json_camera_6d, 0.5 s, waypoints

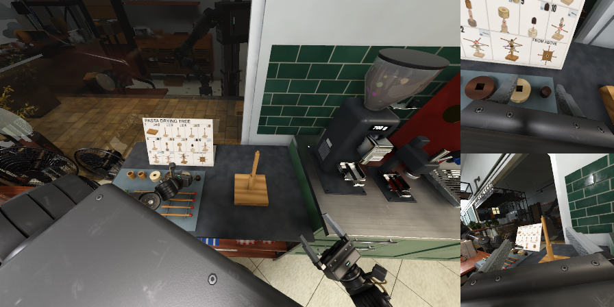R 267 234 484, -52 -78 36, 85 -40 35, 110. L -234 108 848, 16 -22 96, 98 14 -13, 76. Base. Camera 1610, 0 -66 -75
{"right": {"position": [0.267, 0.234, 0.484], "rotation": [0.128, -0.489, -0.863, 0.847, -0.399, 0.352], "gripper": 0.110}, "left": {"position": [-0.234, 0.108, 0.848], "rotation": [0.103, -0.967, -0.234, 0.982, 0.137, -0.133], "gripper": 0.076}, "base": [0.000, 0.000, 0.000]}

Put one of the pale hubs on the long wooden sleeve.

{"right": {"position": [0.267, 0.234, 0.484], "rotation": [0.129, -0.490, -0.862, 0.847, -0.398, 0.352], "gripper": 0.110}, "left": {"position": [-0.269, 0.122, 0.869], "rotation": [0.006, -0.973, -0.232, 1.000, 0.009, -0.013], "gripper": 0.076}, "base": [0.000, 0.000, 0.000]}
